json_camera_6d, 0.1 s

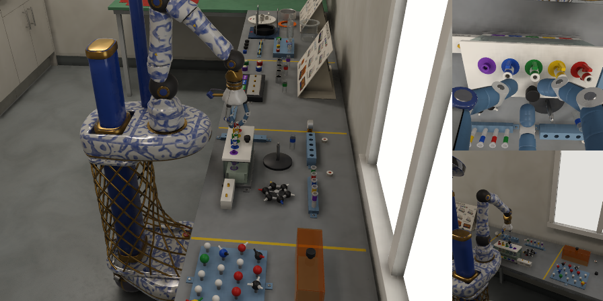R 33 -108 1879, 2 83 56, 56 -47 68, 26, tips 0 -21 147, 18 10 146, -18 10 147. Base. Camera 1173, -1 -83 -55
{"arm": {"position": [0.033, -0.108, 1.879], "rotation": [-0.830, -0.298, 0.471, 0.557, -0.472, 0.683], "gripper": 0.026, "thumb": [0.000, -0.021, 0.147], "index": [0.018, 0.010, 0.146], "middle": [-0.018, 0.010, 0.147]}, "base": [0.000, 0.000, 0.000]}

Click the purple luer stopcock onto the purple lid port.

{"arm": {"position": [0.032, -0.135, 1.933], "rotation": [-0.961, -0.142, 0.236, 0.275, -0.541, 0.795], "gripper": 0.026, "thumb": [0.000, -0.021, 0.147], "index": [0.018, 0.010, 0.146], "middle": [-0.018, 0.011, 0.147]}, "base": [0.000, 0.000, 0.000]}
